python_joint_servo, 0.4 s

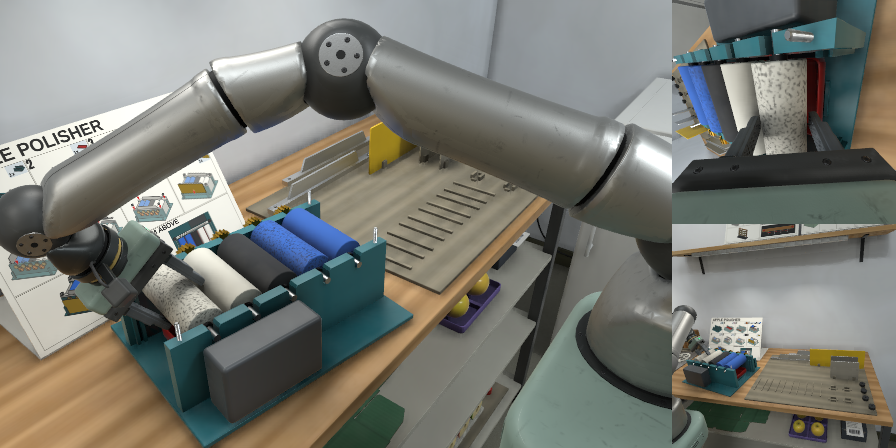R joints -16 67 37 62 -55 98 -113, 573 237 928, -13 -60 -79, 14 77 -62, 62. Torso joints 574. Base. Camera 36 579 1408, 53 -68 -52, -79 -61 0
arm.servo_j([-0.276, 1.170, 0.653, 1.081, -0.951, 1.702, -1.979])
arm.gripper.move(0.062)
torso.move(0.574)
base.move(0.000, 0.000, 0.000)

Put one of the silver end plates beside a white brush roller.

arm.servo_j([-0.296, 1.163, 0.655, 1.038, -0.941, 1.736, -1.993])
